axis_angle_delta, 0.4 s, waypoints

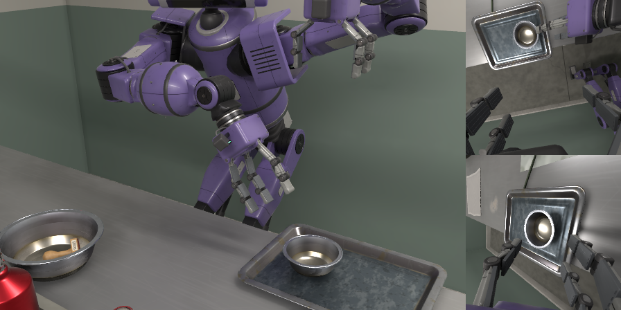R 515 425 887, 6 62 -78, -7 -78 -62, 78. L 386 480 1129, 0 0 -100, 0 -100 0, 128. Camera 1355 901 1366, -76 -52 -38, -56 83 -1

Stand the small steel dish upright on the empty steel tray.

right position: 0.0 -0.6 2.8; rotation: -0.79 0.51 0.34 0.2; gripper: 12.8
left position: 0.0 0.0 0.0; rotation: 0.99 0.03 -0.13 0.1
